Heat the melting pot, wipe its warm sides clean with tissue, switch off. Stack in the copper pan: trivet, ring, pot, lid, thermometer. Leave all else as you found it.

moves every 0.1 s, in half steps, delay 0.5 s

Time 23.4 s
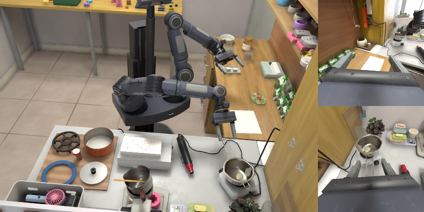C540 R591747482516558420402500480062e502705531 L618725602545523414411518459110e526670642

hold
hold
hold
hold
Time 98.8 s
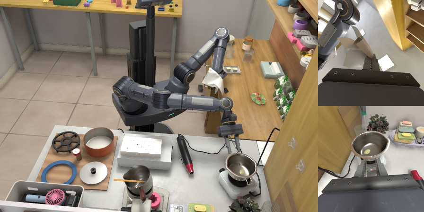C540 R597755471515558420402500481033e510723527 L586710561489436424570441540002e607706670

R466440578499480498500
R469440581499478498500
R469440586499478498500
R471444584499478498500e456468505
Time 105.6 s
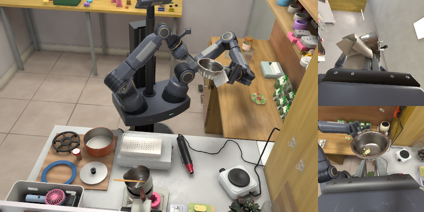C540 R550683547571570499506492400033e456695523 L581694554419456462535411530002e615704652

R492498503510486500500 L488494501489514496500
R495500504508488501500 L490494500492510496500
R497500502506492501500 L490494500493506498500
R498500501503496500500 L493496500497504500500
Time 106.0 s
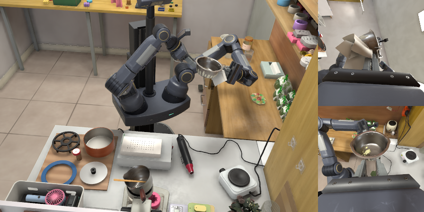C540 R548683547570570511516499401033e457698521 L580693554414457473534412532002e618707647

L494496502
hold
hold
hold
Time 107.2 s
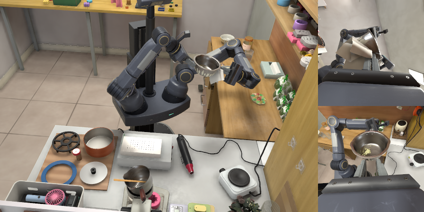C540 R546682546568569525528507404033e460702518 L578692554410458488535414537002e622711639

R494500505513482498500 L481490502487518502500
R494500502513482498500 L481492502486516505500
R494500502512484496500 L480492503486516505500
R495500504514484495500 L480490503486518505500
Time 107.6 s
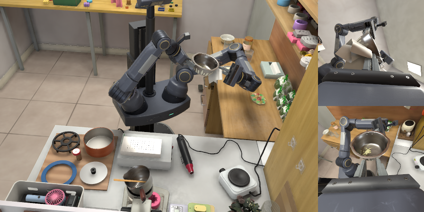C540 R545682546565567535536513408033e461705516 L577691554409458499538416540002e624713633

R497500502514484495500 L480488503488518507500
R497500502512484493500 L480490503487516510500
R498500504511484494500 L480490503487516510500
R498500504511484494500 L480490503488516511500
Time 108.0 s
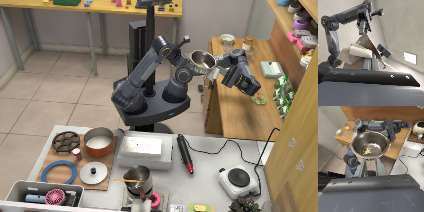C540 R544682546560562550549521415033e464709513 L574690554411457516546422543002e625717624

R498500504511486494500 L478490504490516513500
R498500504511486494500 L478490504490516513500e496524458
R499500506511486492500 L478490504490516513500e495526456
R501502504510486493500 L480490503492516513500
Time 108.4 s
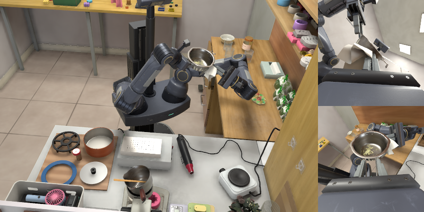C540 R542682547556554563561526425033e467715511 L570688554417454531555429543002e626721615

R501500504508486491500 L478490504494516515500
R501500504508486491500 L478490504492516516500
R502500506508486491500 L479490506492514516500
R504500505506486491500 L481492504494514515500
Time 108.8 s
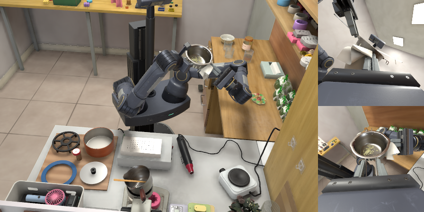C540 R542681547549545574571529436033e471720509 L567687554426450544566438541002e625725606

R504500505506488491500 L481492504494514515500
R504500505504488489500 L479492506496516515500
R505500506504488489500 L478490504499514516500
R506498505504488489500 L479490506502514516500
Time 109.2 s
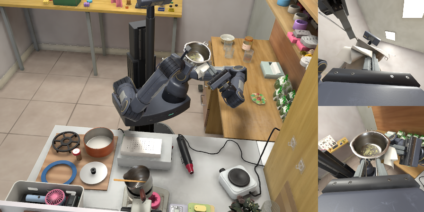C540 R542681548542536583580527447033e475725508 L563685554438445556578448536002e623729597

R506498505504488489500 L482492506503514518500
R508500507503488488500 L480494507506514518500
R508500507503488488500 L479494508508512517500
R506500505504490489500 L480496510509512516500
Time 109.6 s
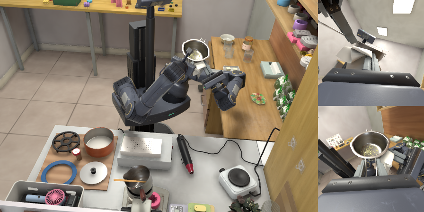C540 R542681549535530589588522458033e480729508 L559684555451441564587459528002e620733588

R505500506504490489500 L484496512508512514500
R505500506504492489500 L484496512506510511500
R506500505501494492500e520508507 L486496511504508509500
R505500504501496494500 L490500510505506506500
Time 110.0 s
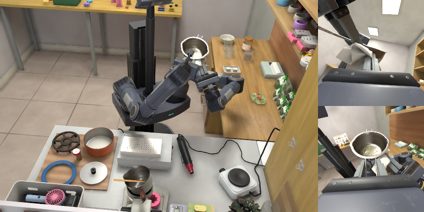C540 R543680550527523593594515469033e485731509 L555683556466433566594470518002e616737582

R504500502500498497500 L493502510502504503500
L496502511
L496502511500500500500
L496502508
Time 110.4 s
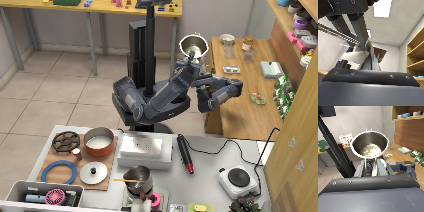C540 R544680551521517596597508477033e490734510 L552682557478427565597479509002e614740578

L498502507
R500502500
hold
hold
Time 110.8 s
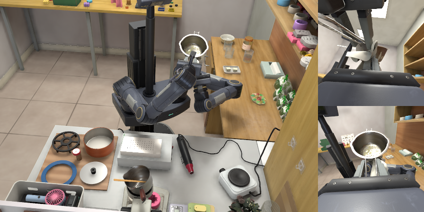C540 R545680552519516597598505480033e493735511 L551683559482426564598481506002e614742577

hold
hold
R499502498497504502500 L501498502499498498500
R498502497495506504500 L504498499498496494500
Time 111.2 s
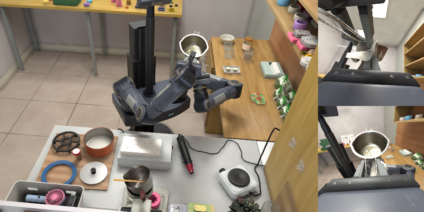C540 R545680552519516597598505480033e492735511 L551684559482426564598481506002e614742578

R496502495495510506500 L508500497496492491500
R495504494494512509500 L512502496496488488500
R492502493494514512500 L512502496498488487500
R494502495495514514500 L513502498498488487500e515494524
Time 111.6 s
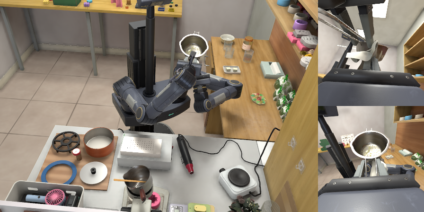C540 R545680552519516597598505479033e492735511 L551684559482426564598481506002e614742578

R494502495495514514500 L513504498498486487500
R494502495494514515500 L516504498499486488500
R494502495492514513500 L514502499500486487500
R494502495494516512500 L513502500502486486500
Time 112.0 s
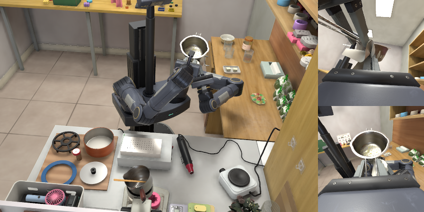C540 R544680550525520595596510472033e489734510 L553685558472429565596474513002e616740580

R494502495494516512500 L513504500504486485500
R496502495494516512500 L513504500505486486500
R498500497494516512500 L514504502505486486500
R496500495493518510500 L513504500505488486500
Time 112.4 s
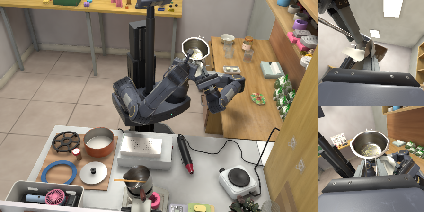C540 R543681549532526591591518463033e484731509 L557686557459433562591466522002e619738586

R498500497490518510500 L513504500506488485500
R498502497492516509500 L513504500506486485500
R499502496492518509500 L513504500506486485500
R499500496490518510500 L513504500508486487500
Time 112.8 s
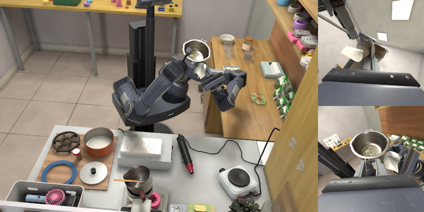C540 R542681548539533586585524452033e479728508 L560687556446436555584455531002e623735594

R500500497489518508500 L513504500509486488500
R503502498488518507500 L513504500509488488500
R502502496488518507500 L513506500509486488500
R502500496488520507500 L513506500509486488500
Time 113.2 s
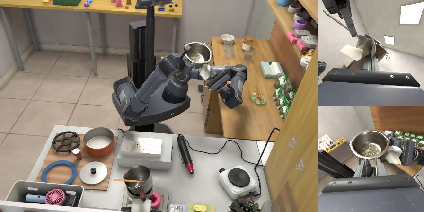C540 R542682547546540579577527442033e475724508 L564689556434441546575445537002e625731602

R503500498488520507500 L510504500510486490500e504490535
R504500499486520505500 L510504500511486492500
R504500499486518505500 L510504500510486493500
R504500499486518505500 L510504500511486494500
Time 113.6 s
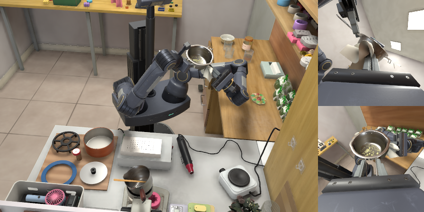C540 R542682547552549570567526431033e471720509 L567690555425445535566436540002e627727610

R506500501488520504500 L508504501511484494500
R506500501487520502500 L508504501512484496500
R507500500487520502500 L508502501513486498500
R507500500485520504500 L507502500513486498500
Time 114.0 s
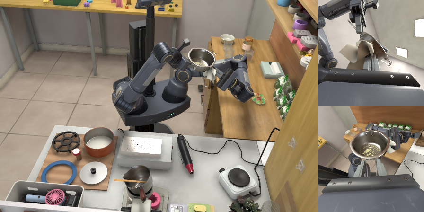C540 R543682546558558558557522421033e467714511 L571692554417448522556428542002e627724618

R507500502487518502500 L506502501513486498500
R507502500486518501500 L506502501513484500500
R507502500487520500500e493484510 L503502500511484502500
R508502501487520500500 L503502500511486502500
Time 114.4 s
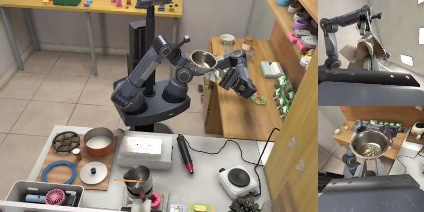C540 R544682546562564544545517412033e464709513 L574693554414450507548423541002e627720627

R508500504486518498500 L503500500512486503500
R508502504486516498500 L503500500512486503500
R508502501489516498500 L500500500511488504500
R507502502490514497500 L500500500509490506500
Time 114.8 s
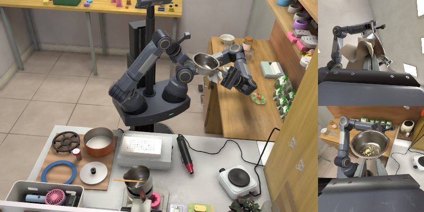C540 R546682546566569530534509406033e461704516 L576695554413451492543418539002e625716635

R507502502492512499500 L497500500505492504500
R504500505494508499500 L496498501504494502500
R502500503
hold
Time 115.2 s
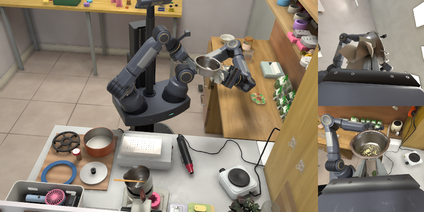C540 R547683546569571515522500402033e459700519 L578696553416450478540416535002e622713642

hold
hold
hold
R501500504498502501500 L494496502501500502500
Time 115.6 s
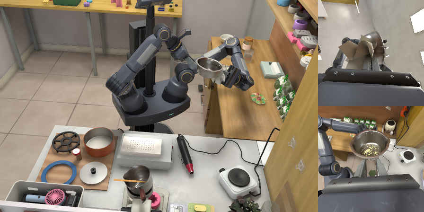C540 R549683546570572506514495401033e458697521 L579696553419449471541415534002e620711646

R501500504497504502500 L494498502501498502500
R502500506494506502500 L497498502502494503500
R505502504494508502500 L498498501505490506500
R506502505493510500500 L497498500506490508500e494498519
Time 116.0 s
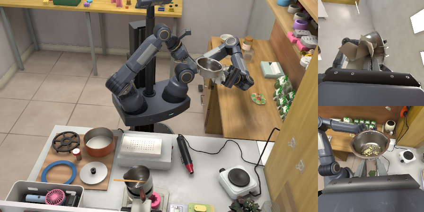C540 R549683546570571506514495401033e458697521 L579696553419450471541415534002e620711647

R506504505492510499500 L497500500506490505500
R508504504492510496500 L499500498505490506500
R508504504492510496500 L498500497506490508500
R506504505492510496500 L498500497506492508500
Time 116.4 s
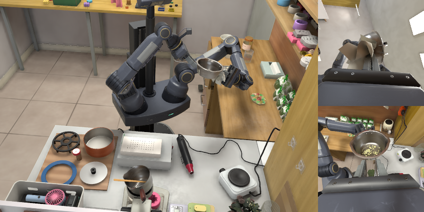C540 R549683546569573501510492401033e458696523 L580696553421449467541415533002e619710648

R506504505492510496500 L497500500503492508500
R506504505492510496500 L496500498504490509500
R509504506492512496500 L498500497504490509500
R509506506491512494500 L498500497504490509500
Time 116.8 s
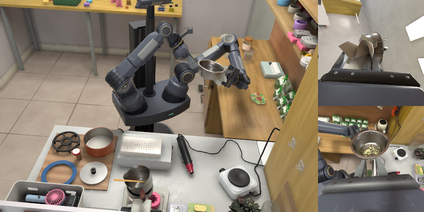C540 R551684547569572491502486401033e457693525 L581697552427446458543416533002e618709652

R509506506491510494500 L498500497506490511500
R511506504492512493500 L498500494505488514500
R511506504492514493500 L499500496505488514500
R512508506492514493500 L499502496506488515500
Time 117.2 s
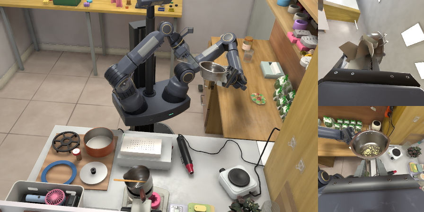C540 R552685547569570480492480402033e456690528 L581698552434444450546417532002e616708655

R514508505491514492500 L498502494505488516500
R515510504491514492500 L498500494505488516500
R514510502493514490500 L498500494505488516500
R514510502493514488500 L500500493504488519500
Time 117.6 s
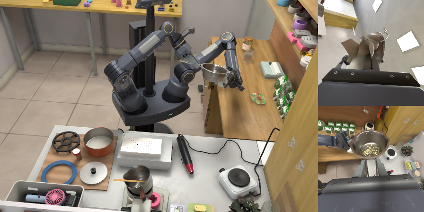C540 R555687547569565468481473406033e456687531 L582699551443441443550420533002e615708658

R514510502493512488500 L501500492504490519500
R516510501495512486500 L498498491504490519500
R518510501496514485500 L498498491504490519500
R518510501496514485500e524498505 L498498491502490519500
